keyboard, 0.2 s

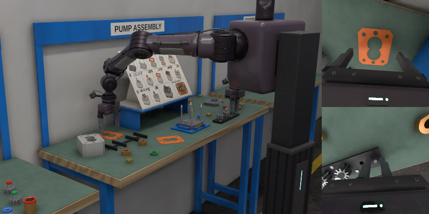R 405 562 2071, 0 100 0, 80 0 61, 24. L -235 556 1726, -1 100 0, 49 1 87, 110. Base. Camera 1444, 0 26 97, 100 -1 0

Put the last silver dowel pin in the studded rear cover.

R> x24
